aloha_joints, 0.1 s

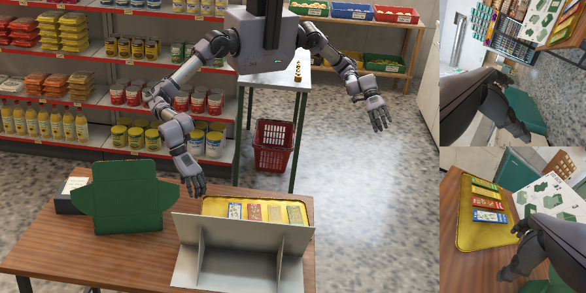R joints 4 54 100 66 -65 -19, 487 -482 119, -1 0 -100, 90 44 -1, 84, tips 15 -2 125, 25 96 126, 5 96 125, -15 96 122, -38 94 107. L joints -18 54 133 26 -35 -5, 480 345 223, 61 14 -78, -65 66 -38, 96, tips 15 12 123, 26 -105 124, 5 -106 125, -16 -106 122, -40 -102 103. Torso joints 451. Base. Camera 1806 -947 1137, -79 34 -52, 37 93 4
[-0.322, 0.936, 2.319, 0.446, -0.618, -0.090, 1.00, 0.015, 0.012, 0.123, 0.026, -0.105, 0.124, 0.005, -0.106, 0.125, -0.016, -0.106, 0.122, -0.040, -0.102, 0.103, 0.063, 0.940, 1.752, 1.155, -1.136, -0.329, 0.87, 0.015, -0.002, 0.125, 0.025, 0.096, 0.126, 0.005, 0.096, 0.125, -0.015, 0.096, 0.122, -0.038, 0.094, 0.107, 0.451, 0.000, 0.000, 0.000]

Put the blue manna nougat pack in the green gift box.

[-0.321, 0.939, 2.317, 0.450, -0.615, -0.090, 1.00, 0.015, 0.012, 0.123, 0.026, -0.105, 0.124, 0.005, -0.106, 0.125, -0.016, -0.106, 0.122, -0.040, -0.102, 0.103, 0.204, 0.754, 1.709, 1.102, -1.310, -0.523, 0.87, 0.015, -0.002, 0.125, 0.025, 0.096, 0.126, 0.005, 0.097, 0.125, -0.015, 0.096, 0.122, -0.038, 0.095, 0.107, 0.451, 0.000, 0.000, 0.000]
